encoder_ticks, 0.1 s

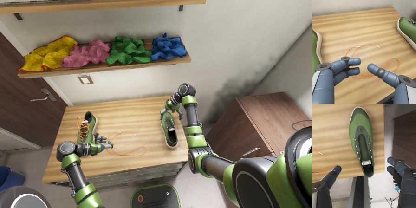R joints 3 16 94 43 -109 111, 532 -175 1085, -14 1 -99, -10 -99 0, 107, tips 0 -63 146, 12 62 147, -12 62 147. L joints 30 -10 107 58 -111 33, 451 242 1041, 57 -34 -75, -45 -89 6, 13, tips 0 16 130, 12 -14 131, -12 -15 131. Torso joints 834. Base. Camera 107 -11 1832, 59 -9 -80, -15 -99 0
2085,2228,3119,2539,806,3307,107,0,-63,146,12,62,147,-12,62,147,2392,1935,3264,2708,787,2429,13,0,16,130,12,-14,131,-12,-15,131,834,0,0,2048

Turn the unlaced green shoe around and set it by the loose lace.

2085,2225,3118,2538,809,3304,108,0,-63,146,12,62,147,-12,62,147,2392,1935,3260,2706,790,2426,13,0,16,130,12,-14,130,-12,-15,131,834,0,0,2048
